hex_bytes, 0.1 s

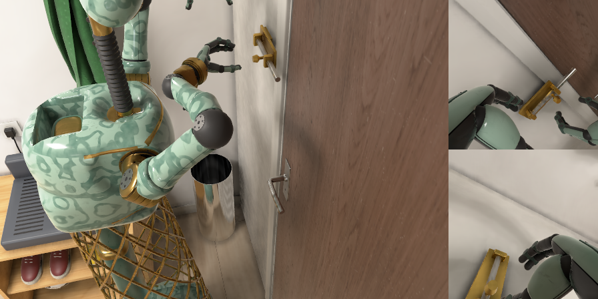R -7 576 896, 91 26 33, -25 -30 92, 50, tips 12 8 105, 18 72 106, 4 70 105. L -59 453 944, 0 100 0, -98 0 -19, 81, tips 13 10 103, 18 -89 104, 3 -89 105. Camera 1947, -4 71 70, 100 5 0

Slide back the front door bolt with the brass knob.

80F7F888B80080080071B8018148008007EE8008007DD801800800800800800800000800800800800800800800800800
